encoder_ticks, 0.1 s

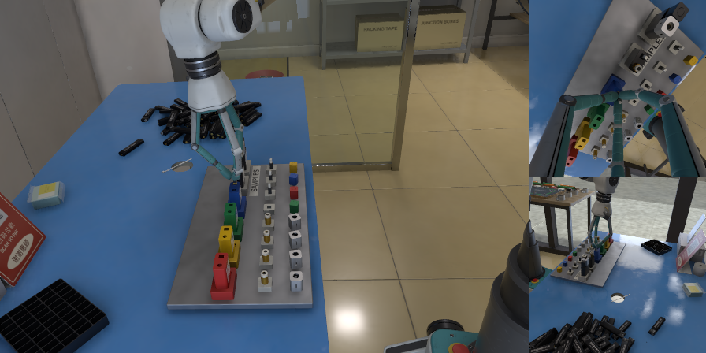R joints 101 34 -100 106 97 -85 -120, 566 -92 99, -12 -2 -99, -97 -20 12, 4, tips 0 -6 199, 8 5 199, -8 5 199. Torso joints 247. Base. Camera 338 584 538, 20 -82 -54, -98 -20 -6
3196,2430,913,3257,3146,1082,682,4,0,-6,199,8,5,199,-8,5,199,247,0,0,2048

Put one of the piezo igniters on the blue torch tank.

3184,2429,907,3254,3133,1091,682,0,0,-5,198,1,3,197,-1,3,197,247,0,0,2048
